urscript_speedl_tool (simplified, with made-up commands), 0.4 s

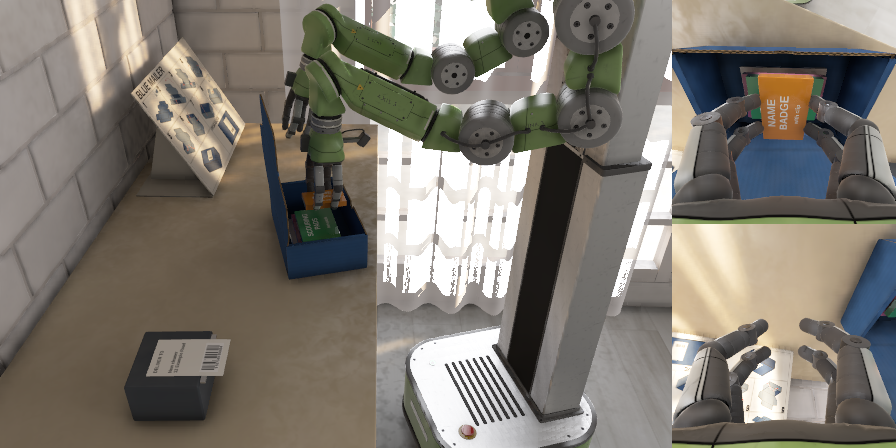R -109 614 1351, -30 95 -8, 24 0 -97, 34, tips 18 -25 146, 18 25 146, -18 25 147, -18 -24 147. L -40 644 1090, -8 100 -2, 21 -1 -98, 49, tips 19 33 146, 18 -32 146, -18 -32 146, -18 33 146. Base. Camera 754, -1 55 84, 100 2 0

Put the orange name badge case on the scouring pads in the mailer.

right: speedl(in_tool([0.000, 0.001, -0.001, 0.00, 0.00, 0.00]), a=5)
right: rq_move(186)
right: set_thumb([0.000, 0.000, 0.000])
right: set_index([0.000, 0.000, 0.000])
right: set_middle([0.000, 0.000, 0.000])
right: set_ring([0.000, 0.000, 0.000])
left: speedl(in_tool([-0.007, 0.000, 0.019, 0.01, 0.01, 0.00]), a=5)
left: rq_move(186)
left: set_thumb([0.000, 0.000, 0.000])
left: set_index([0.000, 0.000, 0.000])
left: set_middle([0.000, 0.000, 0.000])
left: set_ring([0.000, 0.000, 0.000])
set_base([0.000, 0.000, 0.000])
